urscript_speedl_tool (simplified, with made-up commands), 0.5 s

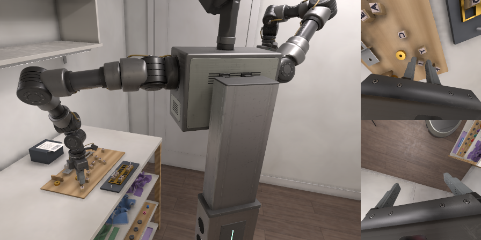R 482 251 1385, 0 100 0, -96 0 -30, 110. L -422 705 915, 0 100 0, 64 0 -77, 24. Base. Camera 742, 2 39 92, 100 -4 0

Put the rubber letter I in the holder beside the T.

right: speedl(in_tool([0.000, 0.000, 0.000, 0.00, 0.00, 0.00]), a=5)
right: rq_move(0)
left: speedl(in_tool([0.000, -0.001, 0.011, 0.00, 0.00, 0.00]), a=5)
left: rq_move(224)
set_base([0.000, 0.000, 0.000])
